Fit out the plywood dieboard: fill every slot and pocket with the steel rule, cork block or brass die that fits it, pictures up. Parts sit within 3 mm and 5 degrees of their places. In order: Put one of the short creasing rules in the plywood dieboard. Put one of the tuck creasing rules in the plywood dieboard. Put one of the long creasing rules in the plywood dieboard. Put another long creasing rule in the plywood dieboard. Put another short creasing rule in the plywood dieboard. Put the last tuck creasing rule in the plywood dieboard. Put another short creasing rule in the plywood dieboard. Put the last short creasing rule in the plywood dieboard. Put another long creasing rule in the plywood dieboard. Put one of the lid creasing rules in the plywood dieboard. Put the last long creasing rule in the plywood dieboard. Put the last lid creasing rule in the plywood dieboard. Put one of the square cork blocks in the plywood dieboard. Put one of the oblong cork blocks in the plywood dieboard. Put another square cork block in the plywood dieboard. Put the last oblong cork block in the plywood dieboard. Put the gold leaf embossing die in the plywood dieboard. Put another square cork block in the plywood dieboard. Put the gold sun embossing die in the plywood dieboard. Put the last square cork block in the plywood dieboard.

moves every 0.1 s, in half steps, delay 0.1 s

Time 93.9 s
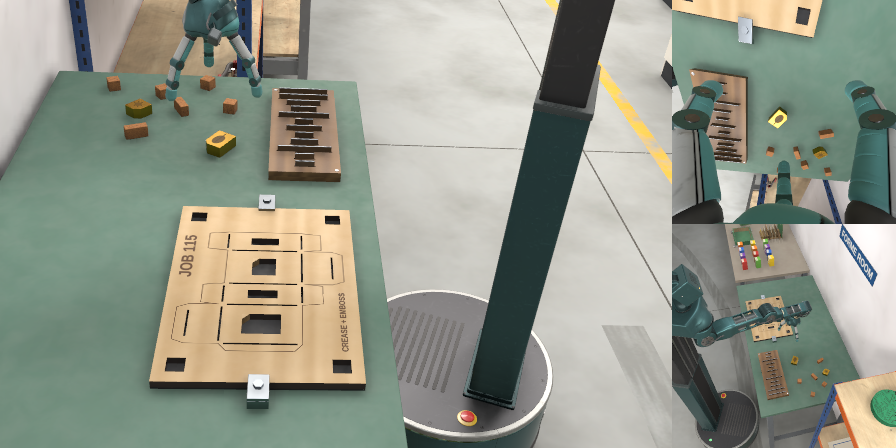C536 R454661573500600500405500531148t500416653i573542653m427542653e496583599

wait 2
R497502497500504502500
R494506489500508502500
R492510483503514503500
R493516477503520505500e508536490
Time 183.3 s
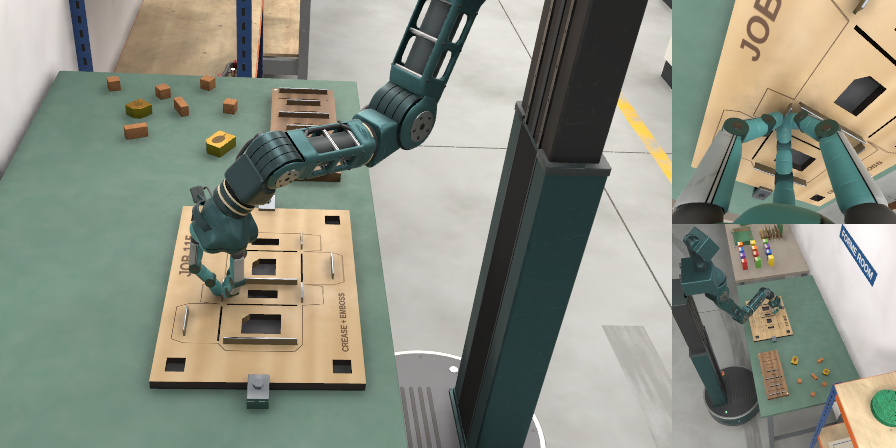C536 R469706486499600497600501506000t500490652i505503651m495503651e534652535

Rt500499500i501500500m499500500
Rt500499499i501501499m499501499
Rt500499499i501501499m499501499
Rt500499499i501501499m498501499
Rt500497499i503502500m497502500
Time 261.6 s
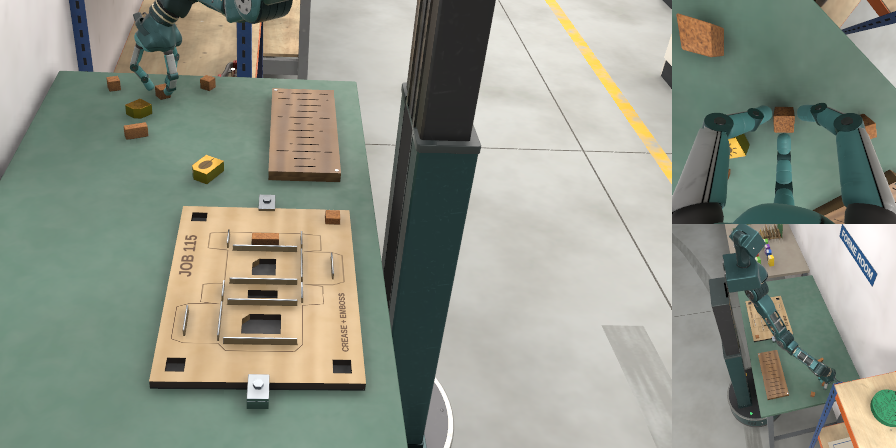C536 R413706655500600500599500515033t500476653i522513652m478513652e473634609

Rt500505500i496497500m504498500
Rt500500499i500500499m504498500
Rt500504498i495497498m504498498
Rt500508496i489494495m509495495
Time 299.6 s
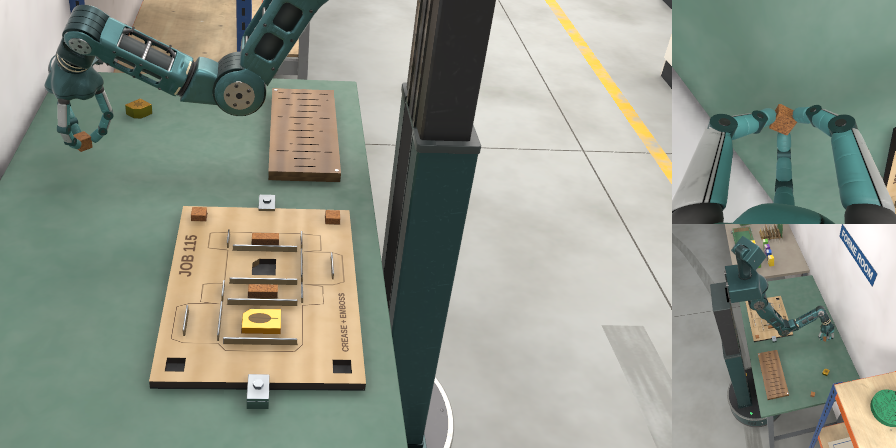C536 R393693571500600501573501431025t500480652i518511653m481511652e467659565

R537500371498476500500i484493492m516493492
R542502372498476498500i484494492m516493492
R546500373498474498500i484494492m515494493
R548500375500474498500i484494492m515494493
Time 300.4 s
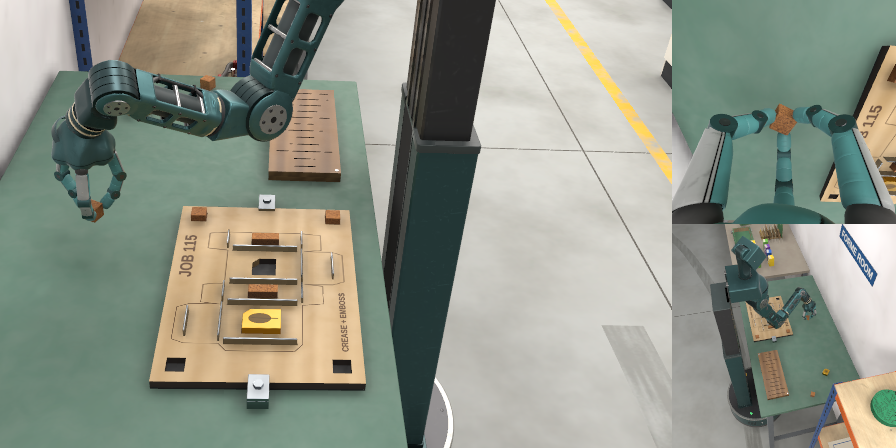C536 R413694513499600501594501465025t500480652i518511652m481511652e478660545

R562500382498476500500i483494493m516494493
R564498381500476500500i483494493m516494493
R569500385500478498500i484494493m516494493
R571500384498480498500i483494492m516494493
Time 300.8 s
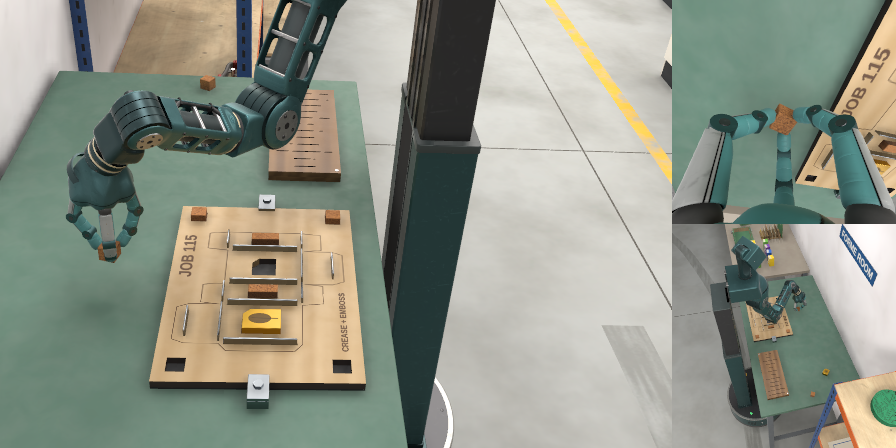C536 R427693488499600501598501482025t500480652i518511653m481511652e481656534

R574502388498480500500i483494492m516494493
R576502389498480500500i483494492m516494493
R576506397500482498500i483494492m516494493
R571508404500484498500i483494492m516494493
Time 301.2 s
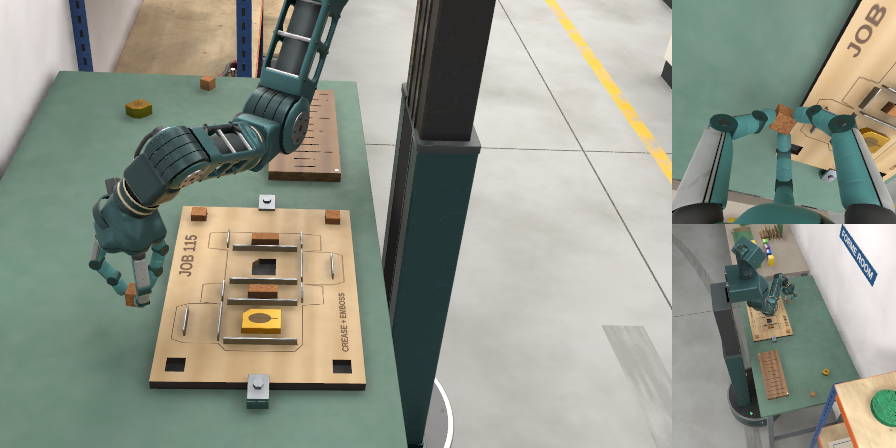C536 R441694467499600501600501495025t500480652i518511652m481511652e485652524

R561510423498488500500i483494492m516494493
R545510443498492500500i483494492m516494493
R528508467i483494492m516494493
R513504485498498498500i483494492m516494493
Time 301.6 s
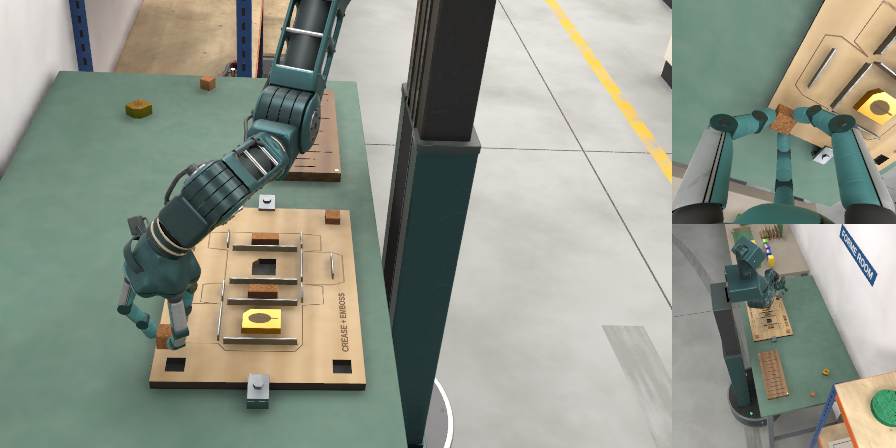C536 R455696449499600501600500504025t500480652i518511652m481511652e490644513

Ri483494492m516494493
R500500500500498500500i483494492m516494493
Ri483494492m516494493
Ri483494492m516494493
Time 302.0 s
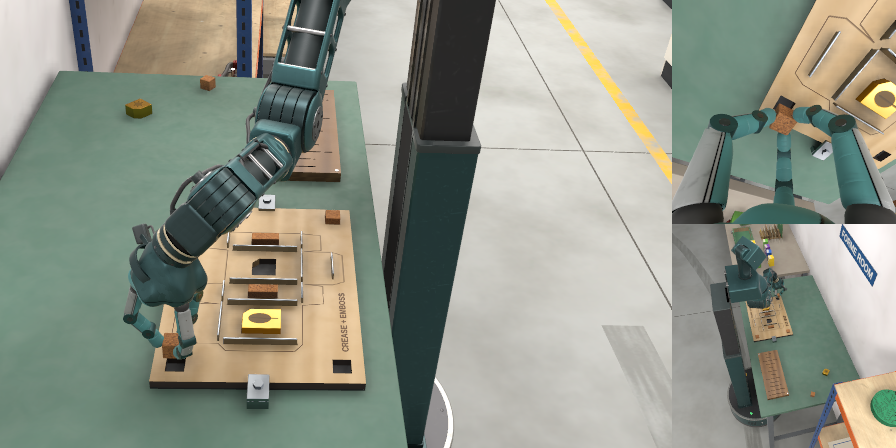C536 R456697448500600500600500505025t500480652i518511652m481511652e491644513

R500502500i483494492m516494493
R500512502500502498500i483494492m516494493
R502524502i483494492m516494493
R502528502500502498500i482494492m516494493
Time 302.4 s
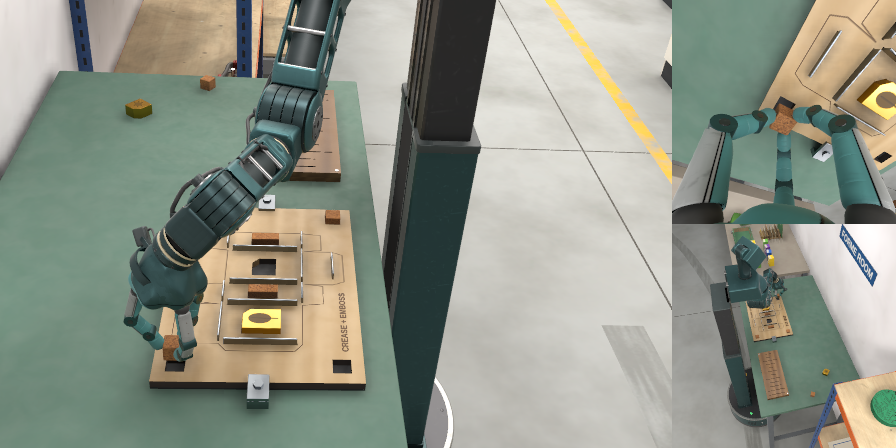C536 R456699448501600500600499505025t500480652i518511652m481511652e490644513

R500524500i482494492m516494493
R500520500i482494492m516494493
R500518500i483495492m516494493
R500516500i483495492m516494493
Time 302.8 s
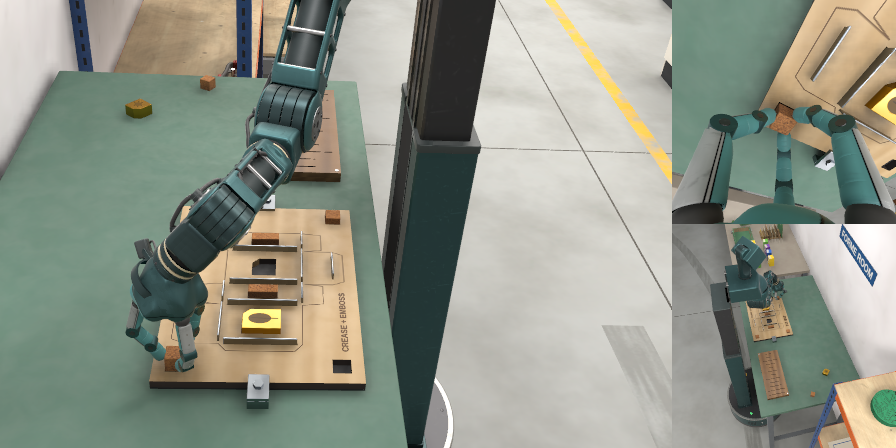C536 R456704448501600500600499504025t500480652i519511652m481511652e490644513

R500516500t500507497i483495492m516494493
Ri482495492m516495493
Ri483495492m516495493
Ri483495492m516495493
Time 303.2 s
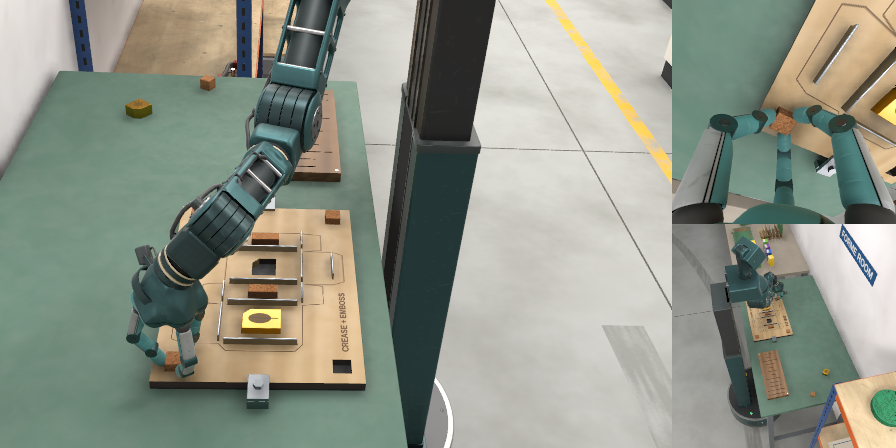C536 R456706448501600500600499504025t500480652i518511652m481511652e490644513

Ri483495492m516495493
R500500500t500506498i487496495m512496495
R500500500t500502499i495499498m504499498
Rt500499500i501500500m499500500
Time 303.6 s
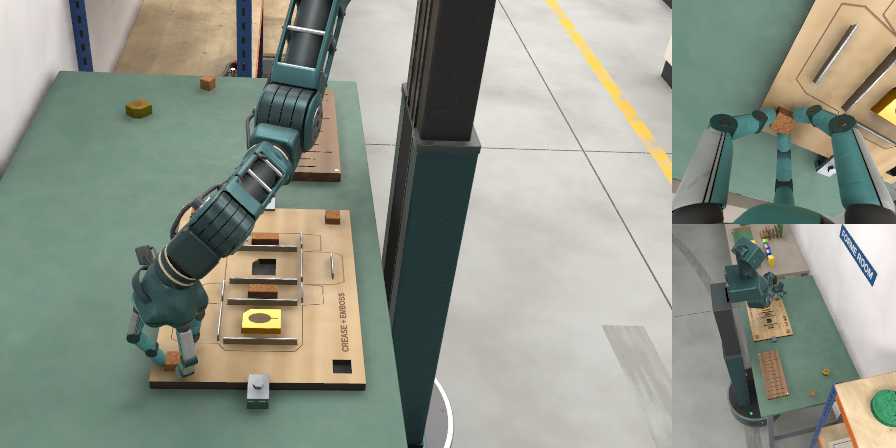C536 R456706448501600500600499504026t500480652i519511653m481511652e490644513

Rt500499500
Rt500498500i501501500m499501500
Rt500497500i502501500m498501500
Rt500495500i504502500m496502500
Rt500495500i504503500m496502500
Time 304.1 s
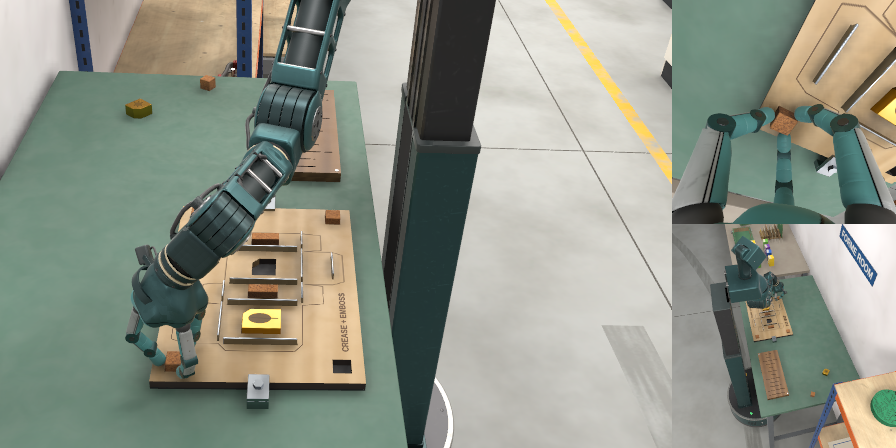C536 R456706448501600500600499504031t500477652i521512653m479512652e490644513

Rm498501500
hold
hold
R500498500
R500496500
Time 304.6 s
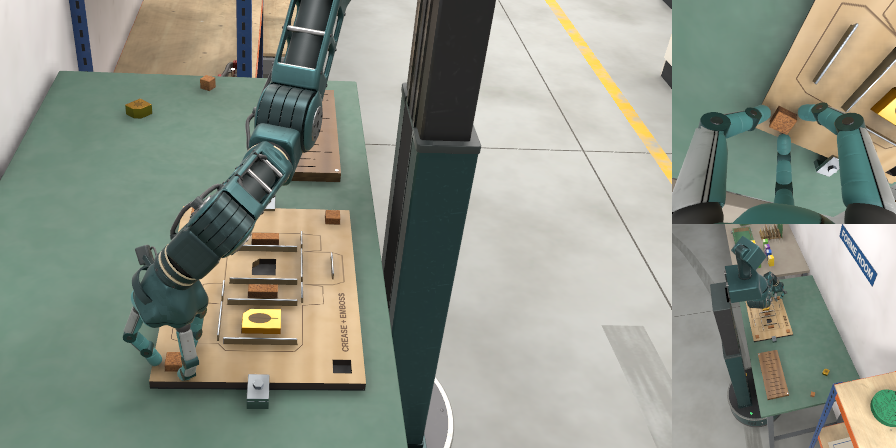C536 R456706448501600500600499504039t500473652i524514653m476514652e490644513

R500488500i499500500
R500478500
R500464500
R500456502500500502500t500496501i502501500m497502500
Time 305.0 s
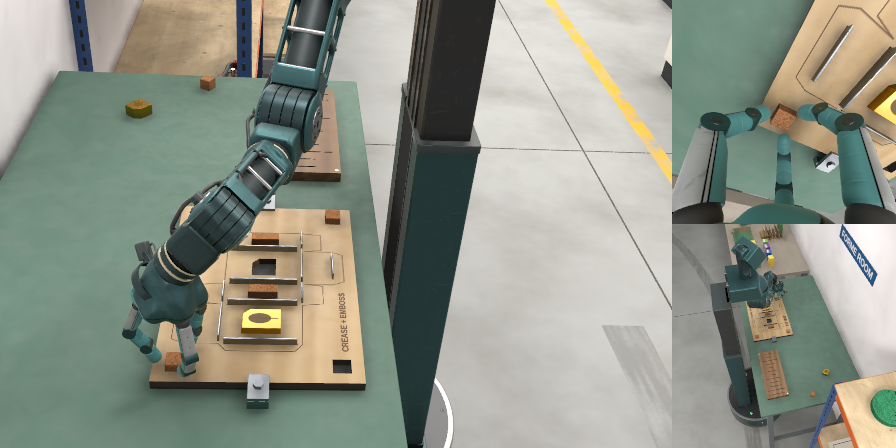C536 R456702448501600500600499504039t500473652i524514653m476514652e490644513

R497460507t500491501i508504500m493504500
R493472516500502502500t500490500i509505500m492505500
R482482539500508500500
R469488564500514500500
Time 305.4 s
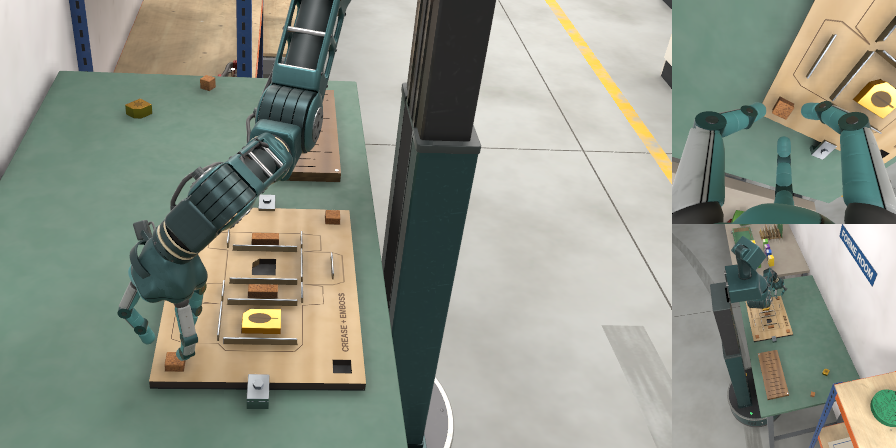C536 R455695450500600500600500503055t500464653i531518653m469518653e490647515

R457494591500520500500
R449496612500524500500
R445498625502526500500
R446500627502528500500
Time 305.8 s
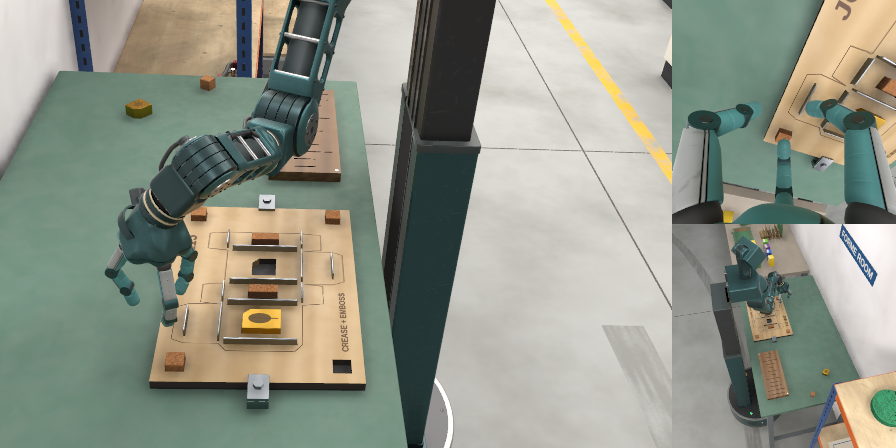C536 R447694467500600499599500490059t500462652i533519653m467519653e488653525

R448502628502532500500
R449502630502534500500
R451500630502536500500
R453500631502538500500
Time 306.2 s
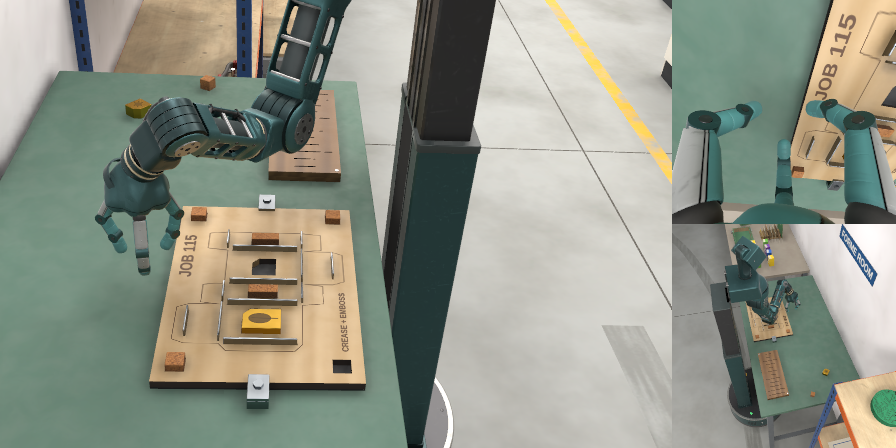C536 R434694498500600500594500465059t500462652i533519653m467519653e486662544

R455500631502540502500
R457500632502542502500
R457500632502542500500
R460500634502542500500
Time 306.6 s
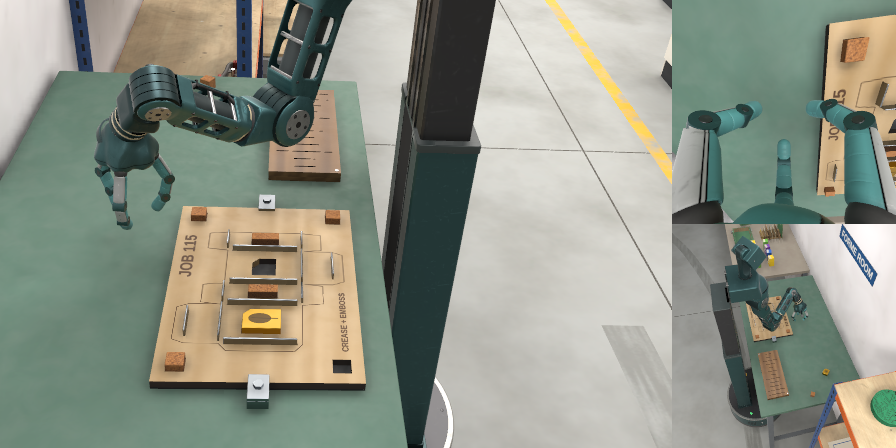C536 R425693526500600500579500439059t500462652i533519653m467519653e485664554

R462500633502544502500
R464500633502546502500
R466500634502544500500
R468500634502544500500
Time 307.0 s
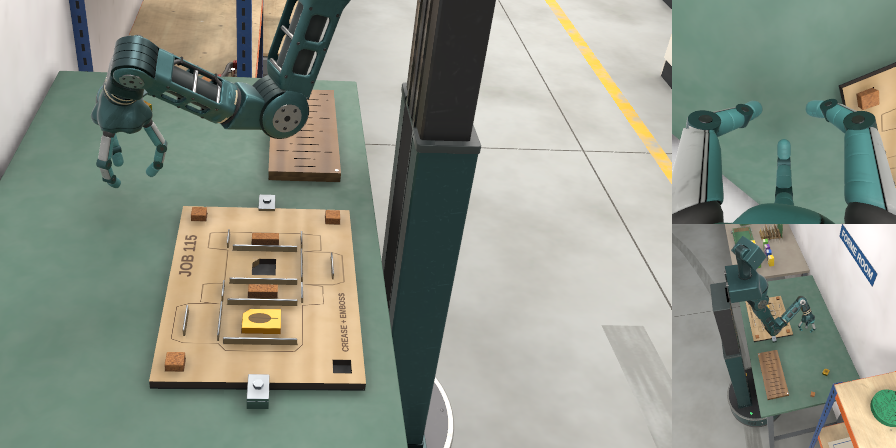C536 R417693555500600500555500417059t500462652i533519653m467519653e482664562

R468500634502544502500
R468500636502542502500
R471500637502540500500
R473500639502538500500
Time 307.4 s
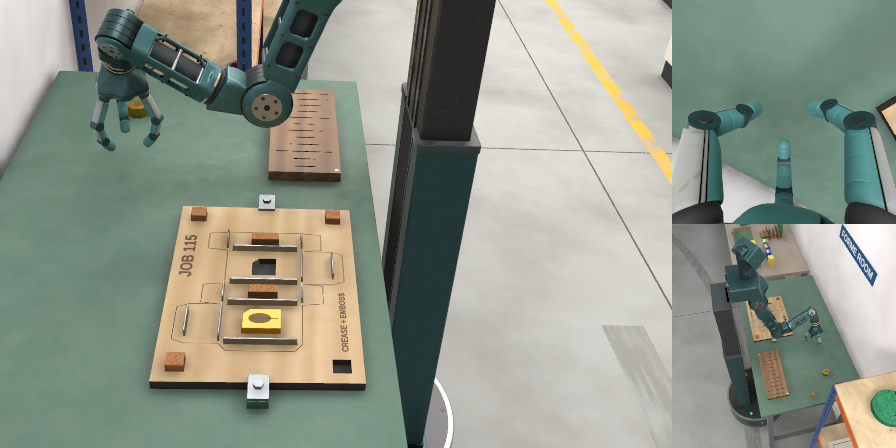C536 R411694583500600499527499404059t500462652i533519653m467519653e474662570

R475502639502536502500
R477506636502534502500
R478510632502532502500
R480514625502528502500
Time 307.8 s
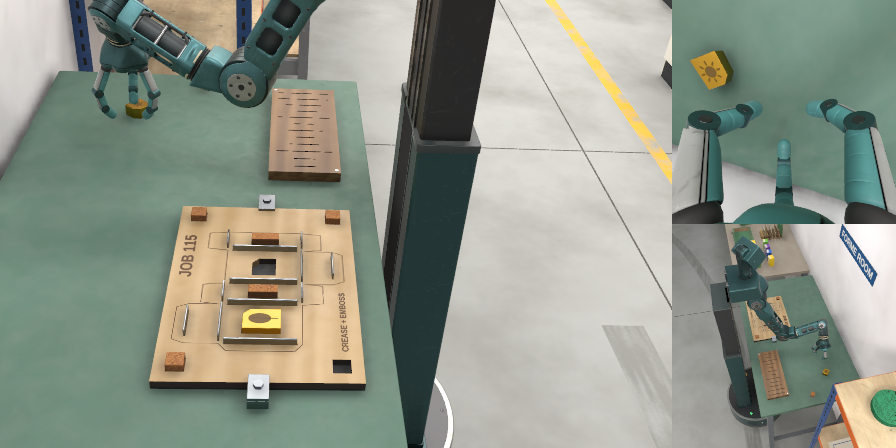C536 R406695612500600499501499400059t500462652i533519653m467519653e466658581

R485516601502522500500
R490514576502516500500
R491510545502510502500
R495508522
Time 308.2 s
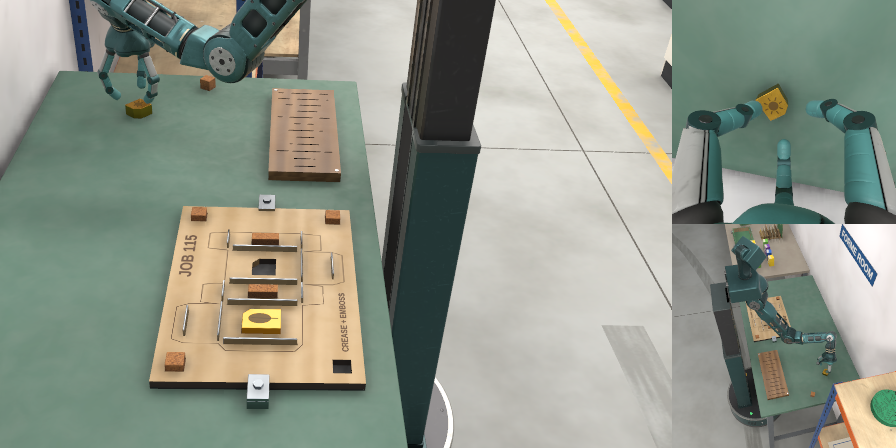C536 R404698632501600500486500401059t500462652i533519653m467519653e460653590

R497504507
hold
R500498500500500500500
R500500500
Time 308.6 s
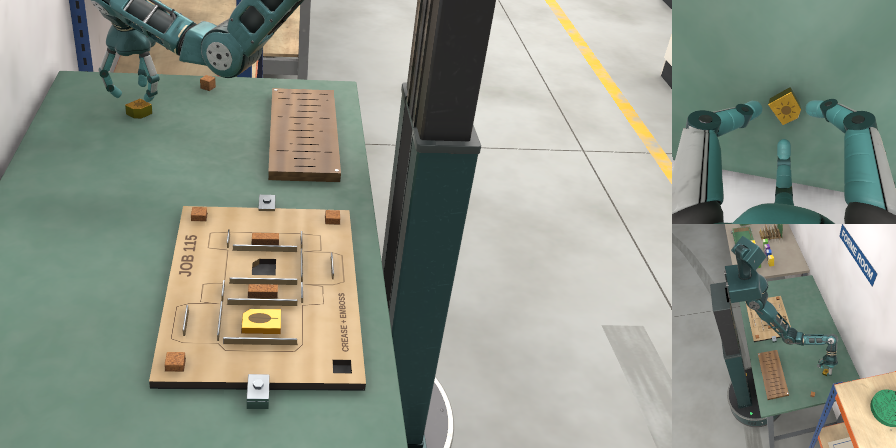C536 R404698634500600500485500401059t500462652i533519653m467519653e460652590

R500502500
R500512500
R500524500
R500530500500498500500
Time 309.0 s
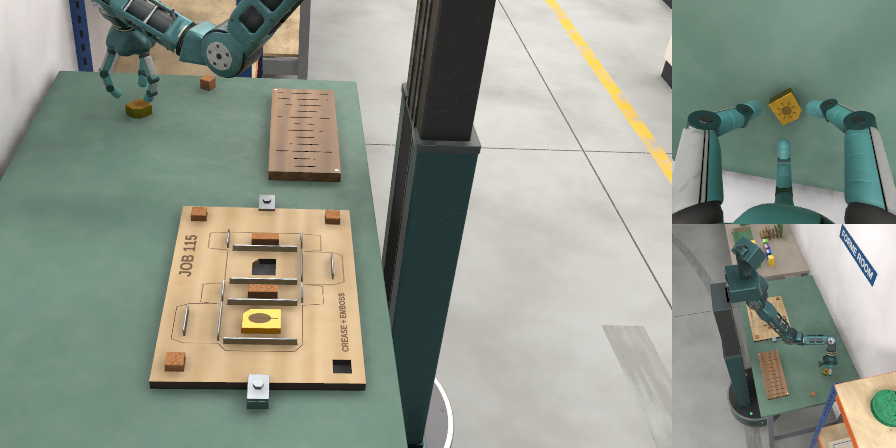C536 R404700634500600500485500401059t500462652i533519653m467519653e460653590

R502530500t500502500i497498500m503499500
R500524500t500504500i495497500m504497500
R500518500t500504500
Rt500504500i495497500m504497500
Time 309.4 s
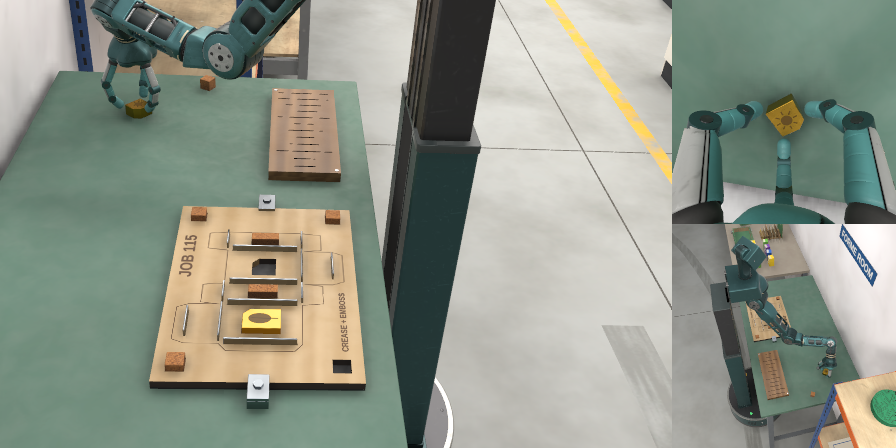C536 R404706634500600500485500401053t500465652i530517653m470517653e461653590

R502504500t500504500i495497500m504497500
Rt500504500i495497500m501499500
R500500500t500499500i499499499
Rt500505499i492495497m509495497
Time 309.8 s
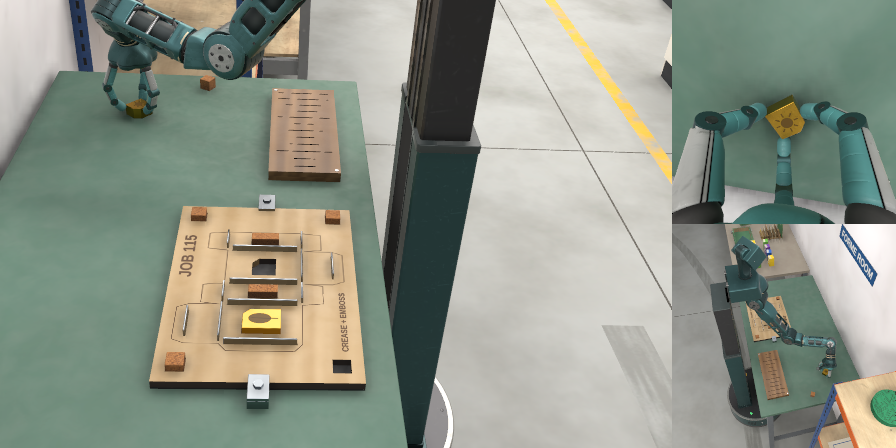C536 R404707634500600500486500401047t500468652i526515653m472516653e461653590

Rt500512496i484491493m517490493
Rt500517494i479488490m522487490
hold
R500498500i481489491
R500490500
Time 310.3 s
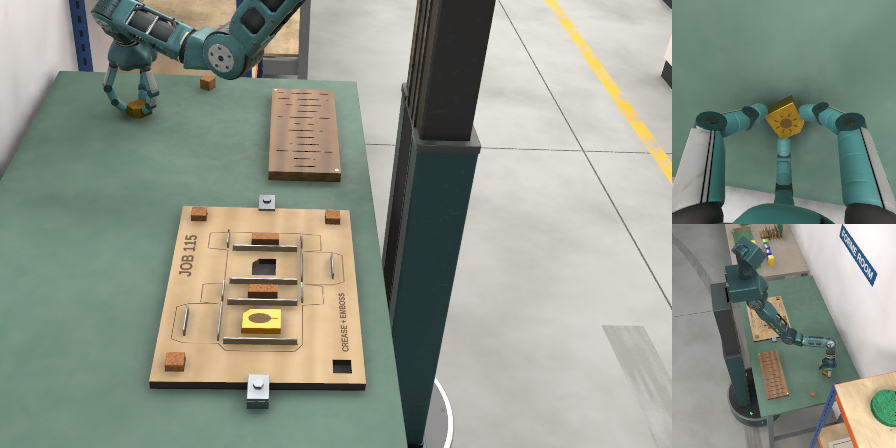C536 R404707634500600500486500401043t500469652i524514652m474515652e461653590

R500478500
R500462500
R500452498
R499452494499502504500
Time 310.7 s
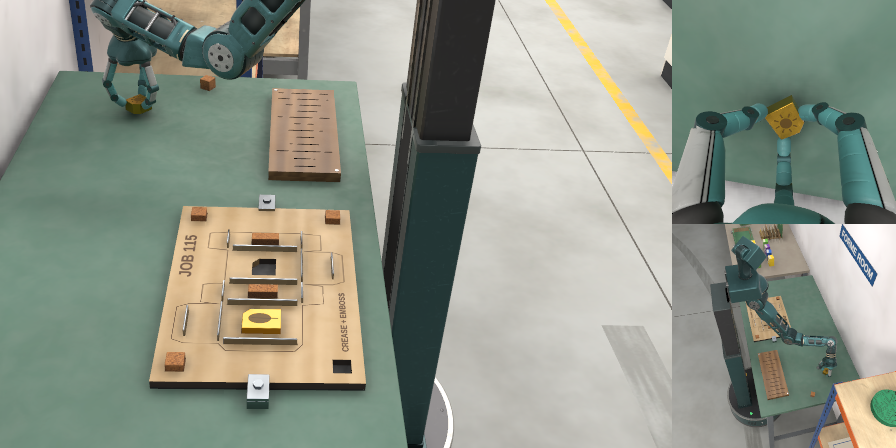C536 R404702634500600500485500401043t500469652i524514652m474515652e461653590

R497462486498506509500
R492474465496514519500
R487484441492522530500
R486492417487532542500
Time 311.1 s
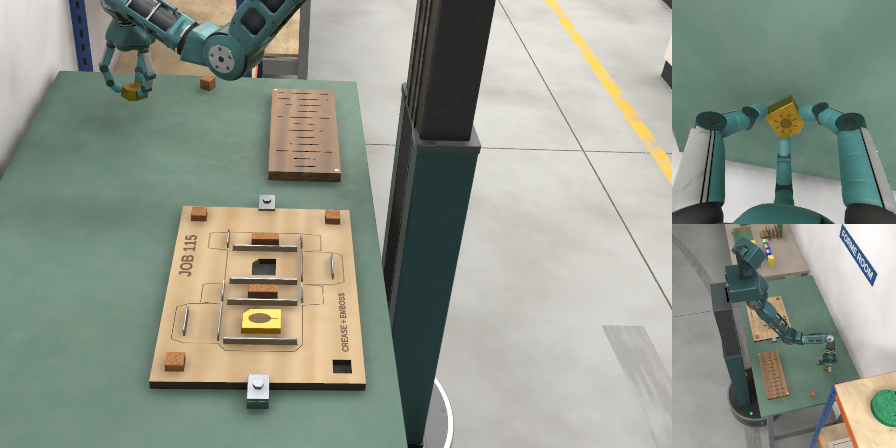C536 R402695629490599498479496402043t500469652i524514652m474515652e464655587

R486496399481538551500
R490496388475542553500m520487491
R495494384472542551500t500516494m519487491
R501492385467542546500m519487491
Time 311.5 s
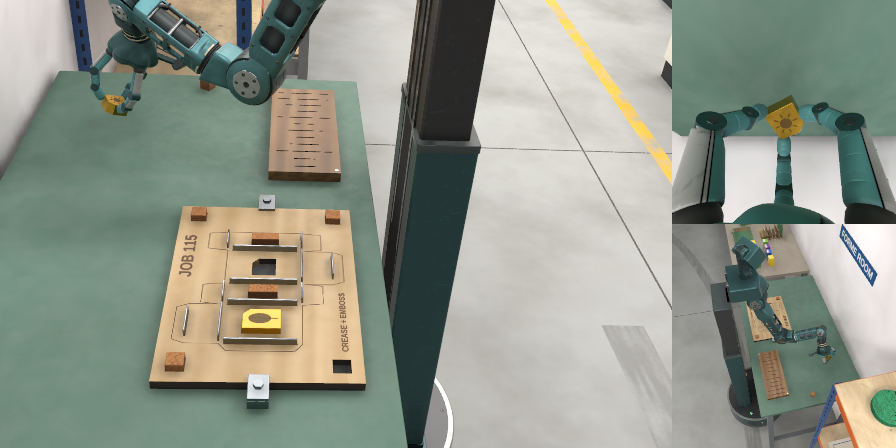C536 R398693607454588493458471414043t500469652i524514652m474515652e478663578

R510490385462542543500m519487491
R518488386458542540500m519487491
R526488384454542535500i482489492m519487491
R534490386451542527500m519487491
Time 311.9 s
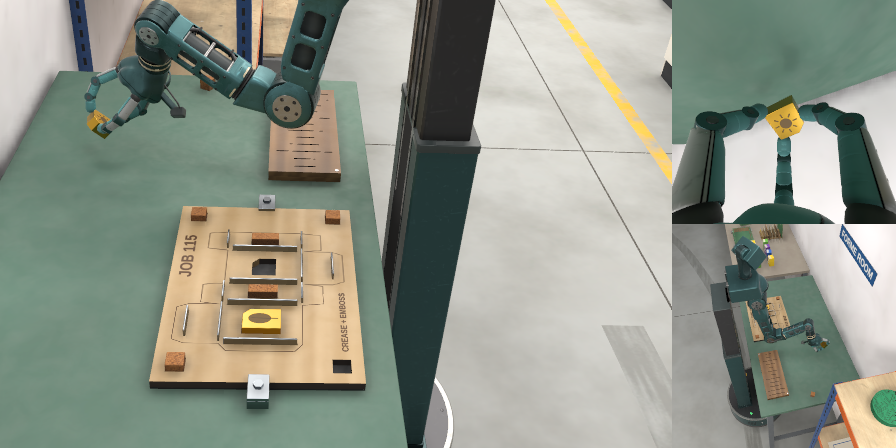C536 R399691585429570490450440437043t500469652i524514652m474515652e492667572

R541490389447540520500m519487491
R548494391445540512500m519487491
R554496394444538506500i483489492m519486491
R564498398444538496500i483489492m519486491
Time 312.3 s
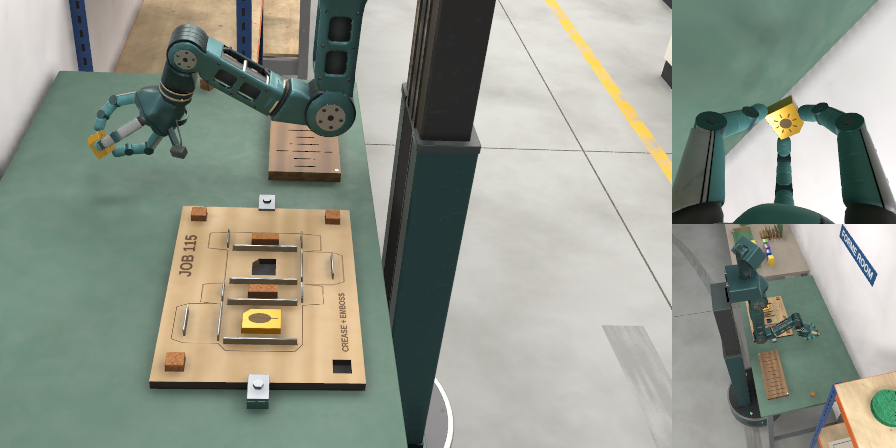C536 R409689559416554492447416486042t500469652i524514652m474515652e510668571

R570500401444536488500i483489492m519486491
R577504403448534479500i483489492m519486491
R582508408453532471500i483489492m519486491
R589510413457530464500i484489492m519486491
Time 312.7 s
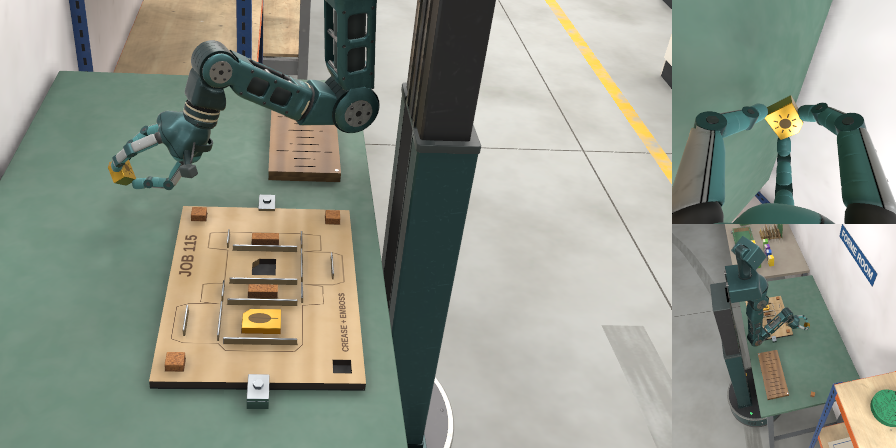C536 R423690541419558493442423527042t500469652i523514652m474515652e515668574

R595510418462530457500m519486491
R599508421469528452500m519485491
R602508424474528448500i484490493m519485491
R606508432482528445500i484490493m518485491
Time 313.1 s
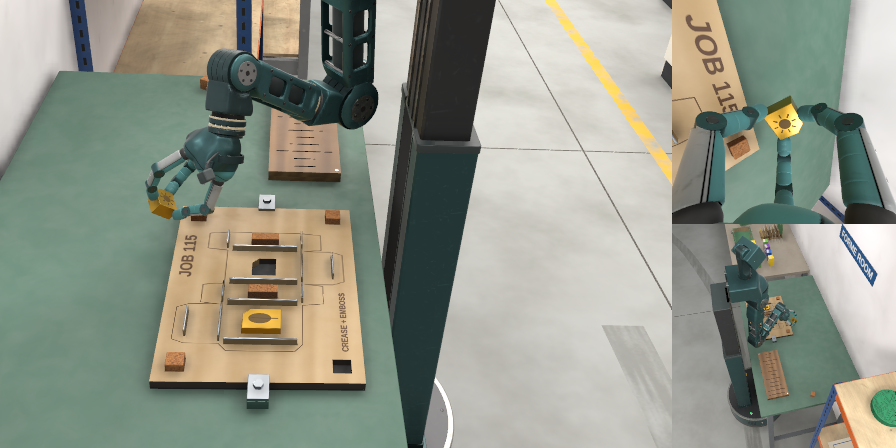C536 R444692523438578492434454559042t500469652i523513652m474515652e513668576

R607508438489526441500i485490493m518485491
R605508446497526441500i485490492m518485490
R598506454502526444500i485490492m518485490
R583506465504524454500i485490492m518484490
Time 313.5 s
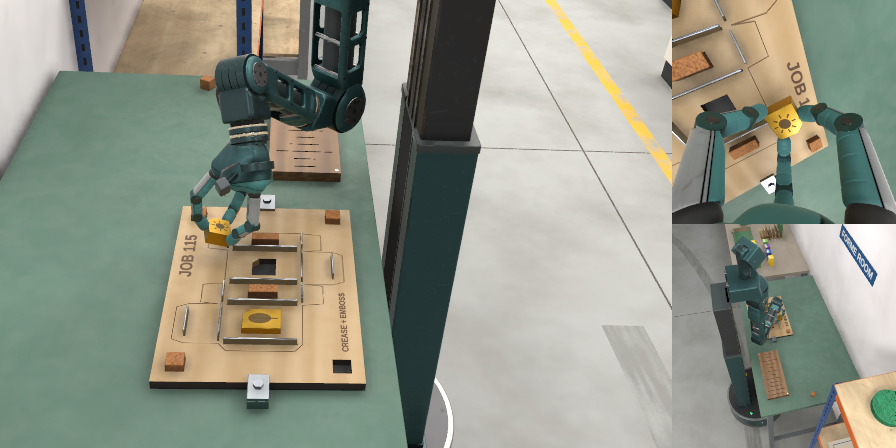C536 R467695510473596494435486575042t500469652i523513652m474515652e508668572

R562506476505520466500i485490493m518484491
R538504486502512479500i485490493m518484491
R517502494500506490500i485490493m518484491
R505500497499502496500i485489493m518484491
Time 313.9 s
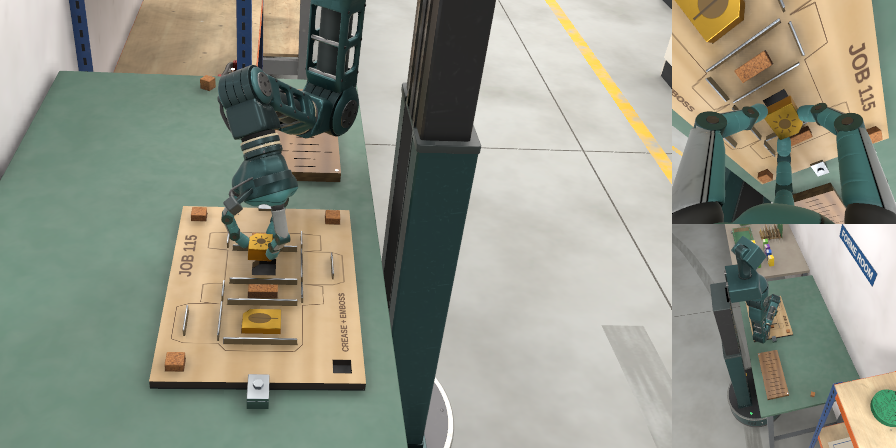C536 R482696505498600500445499583042t500469652i523513652m474515652e505668570

Ri485489492m518484490
Ri485489492m518484490
Rt500517493i485489492m518484490
R500500502i485490493m517483491
R500510502498498498500i485490493m518483491
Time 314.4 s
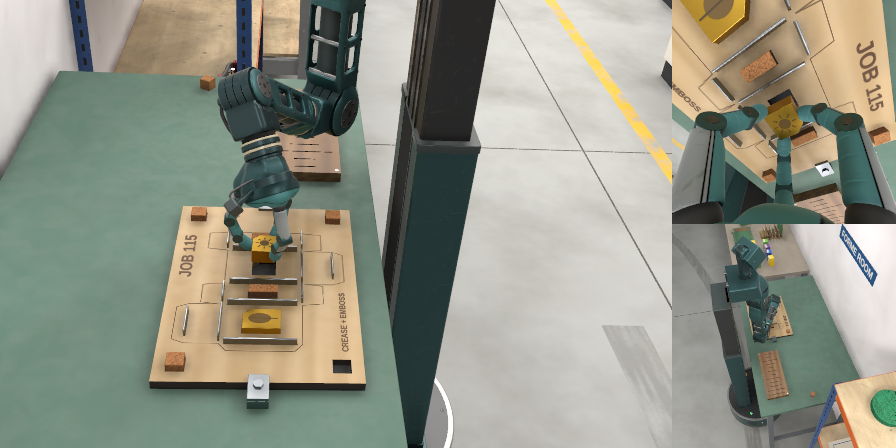C536 R483697505500600500446500584042t500469652i523513652m474515652e506668570

R500522502497496497500i485490493m518483491
R500526500i485490493m518483491
R500522500i486490493m518483490
R500520500i486490493m518483490
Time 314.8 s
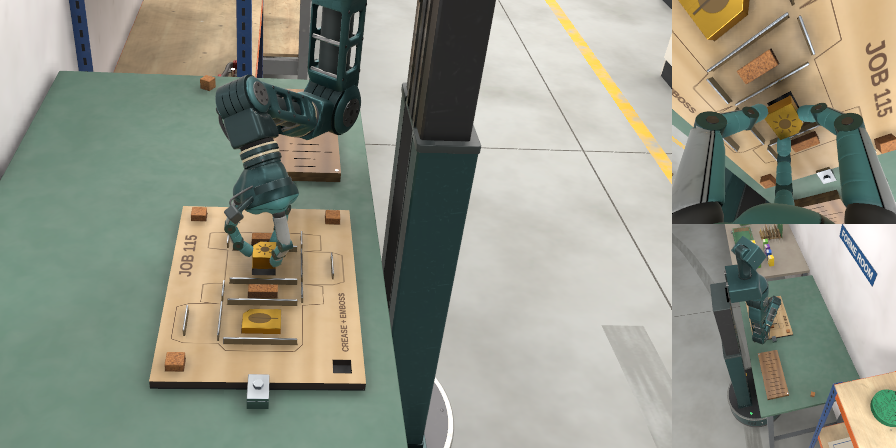C536 R483701505501600499444502583042t500469652i523513652m474515652e507668571

R500518500i486490493m518483490
R500514500i486490493m518483490
R500510500i486490493m518483490
Ri486490493m518483490
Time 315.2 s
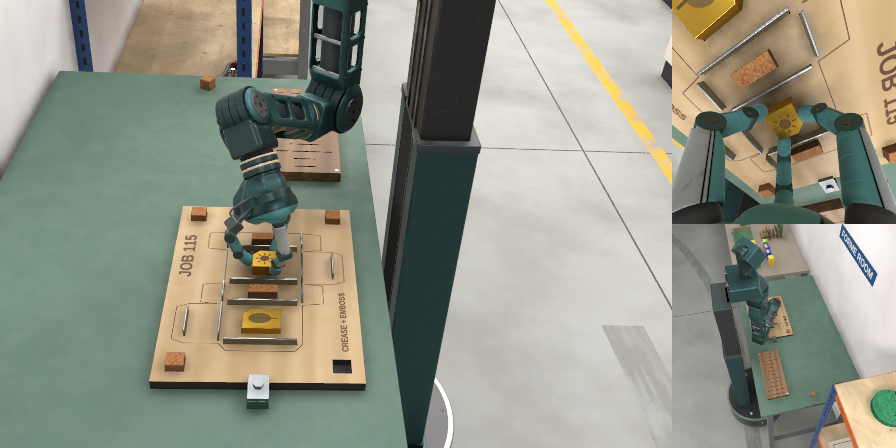C536 R483705505501600499444502583042t500469652i523513652m474515652e507668572

Ri486490493m518482490
R500498500i486490493m518482490
Ri486490493m518482490
R500500500t500513495i490493495m515488493
R500498500t500504499i496497499m505495498
Rt500499500i501500500m499500500
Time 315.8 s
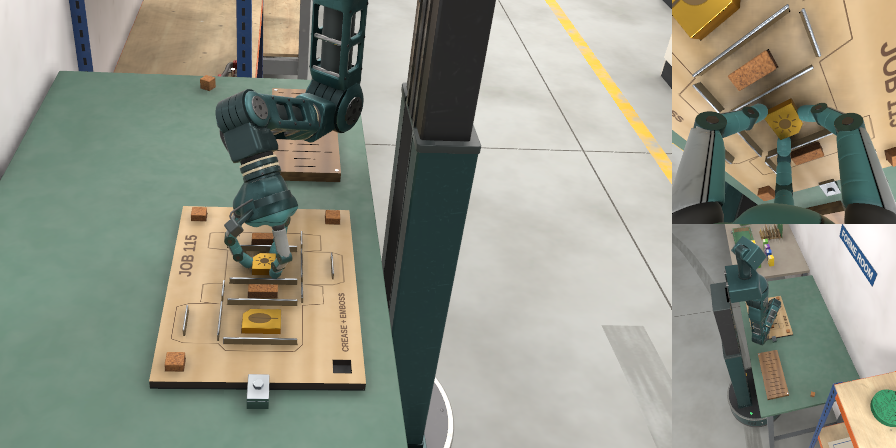C536 R483706505501600499444502583043t500469652i524514652m474515652e508668573

Rt500499500
Rt500499500i501501500m499501500
Rt500498500i502501500m499501500
hold
hold
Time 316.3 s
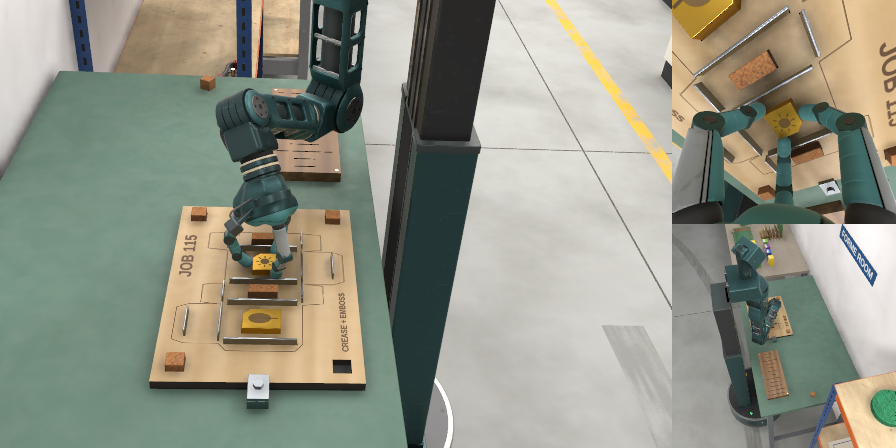C536 R483705505501600498444502583049t500465652i526515652m471517653e508668573

Rt500501500i502501500m499501500
Rt500501500i503502500
R500496500i503502500
R500488502
R500478502
R500466500502500502500t500499500
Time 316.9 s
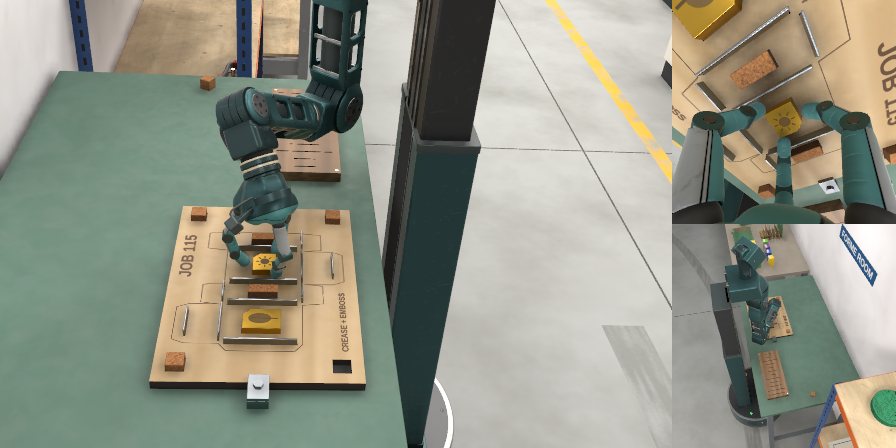C536 R483704505501600498444502583051t500466652i529517652m470517653e507668572

R498456500t500502500i498499500m503498500
R497462507502502502500t500504500i496498500m505497500
R491472516502506502500
R478482542502514500500t500501500i498499499m503498499
